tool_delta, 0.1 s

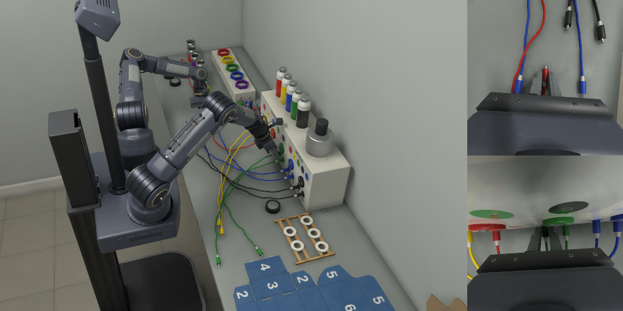R 177 1242 1482, 47 87 13, 28 0 -96, 16. L -133 1285 1765, 12 88 -46, -97 0 -26, 12. Base. Camera 1301, 0 65 76, 100 0 0

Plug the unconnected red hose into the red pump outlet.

R498500498500500500506 L500501501500500500488 B500500500
